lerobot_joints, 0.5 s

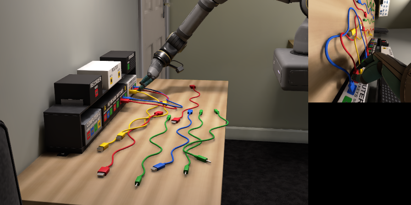R joints 18 68 0 73 -101 -49 -4, 628 -38 800, 66 1 -75, -1 100 1, 7, tips 12 26 105, 13 53 106, 6 38 53. Torso joints 580. Base. Camera 320 1387 1165, 17 -95 -28, -98 -18 -1
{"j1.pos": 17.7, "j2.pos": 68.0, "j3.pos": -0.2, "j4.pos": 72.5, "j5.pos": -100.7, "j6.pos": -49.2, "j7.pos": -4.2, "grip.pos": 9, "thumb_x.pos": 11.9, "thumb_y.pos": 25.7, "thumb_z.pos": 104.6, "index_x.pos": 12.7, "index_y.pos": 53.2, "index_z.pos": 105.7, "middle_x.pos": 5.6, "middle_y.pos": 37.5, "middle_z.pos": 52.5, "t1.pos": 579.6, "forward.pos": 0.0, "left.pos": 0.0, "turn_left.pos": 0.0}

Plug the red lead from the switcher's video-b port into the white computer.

{"j1.pos": 17.2, "j2.pos": 69.0, "j3.pos": -0.5, "j4.pos": 70.5, "j5.pos": -101.1, "j6.pos": -49.3, "j7.pos": -2.8, "grip.pos": 0, "thumb_x.pos": 14.0, "thumb_y.pos": 35.7, "thumb_z.pos": 101.6, "index_x.pos": 13.8, "index_y.pos": 44.5, "index_z.pos": 103.4, "middle_x.pos": 5.6, "middle_y.pos": 37.6, "middle_z.pos": 52.5, "t1.pos": 579.6, "forward.pos": 0.0, "left.pos": 0.1, "turn_left.pos": 0.0}
